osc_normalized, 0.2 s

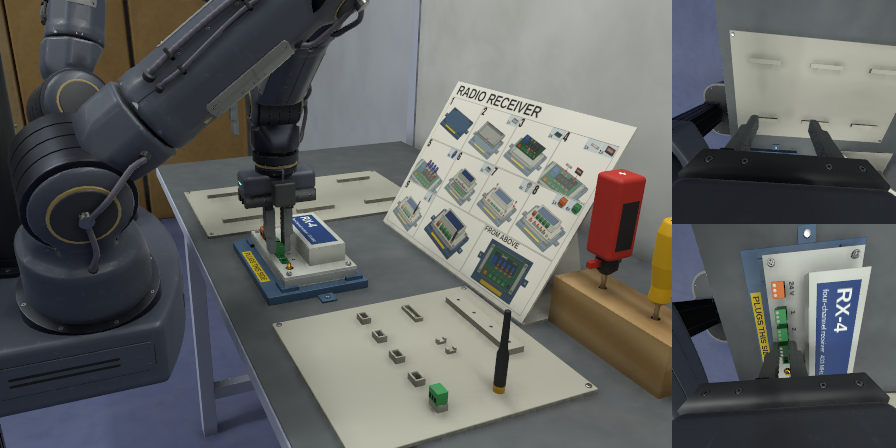R 339 10 49, 0 0 -100, 100 0 0, 13. L 393 326 165, 0 0 -100, 100 -1 0, 72. Base. Camera 82 -869 443, 35 86 -37, 93 -37 0

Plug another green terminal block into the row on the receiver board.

[-0.004, -0.003, -0.048, 0.000, 0.000, 0.000, 1.00, -0.003, -0.002, 0.002, 0.000, 0.000, 0.000, -0.31, 0.000, 0.000, 0.000]
